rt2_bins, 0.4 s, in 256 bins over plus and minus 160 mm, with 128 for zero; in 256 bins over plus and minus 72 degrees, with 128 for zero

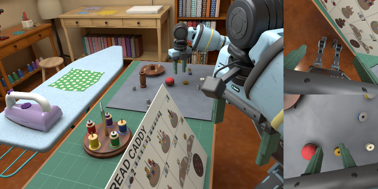R 102 -665 72, 0 0 -100, -100 -1 0, 38. L 362 53 299, 0 0 -100, 0 -100 0, 110. Base. Camera 618 301 592, -25 -82 -52, -94 33 -7

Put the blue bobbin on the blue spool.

0 68 97 114 129 128 119 167 128 128 128 128 128 128 0 128 128 128
